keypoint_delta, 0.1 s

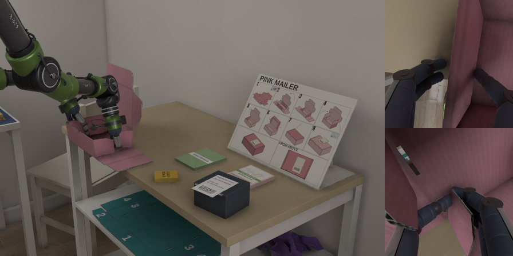R -272 664 1602, 4 92 39, -32 -36 88, 0, tips 0 -3 141, 12 10 146, -12 9 147. L -438 650 1744, 24 94 25, 64 4 -77, 43, tips 0 46 146, 12 -12 147, -12 -15 146. Base. Camera 1481, 0 35 94, 100 0 0

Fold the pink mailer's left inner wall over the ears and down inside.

R499515501501504491498502499t500511495i500481493m500484493 L501500501497500504503500497t500499500i500505500m500504500 B500500500
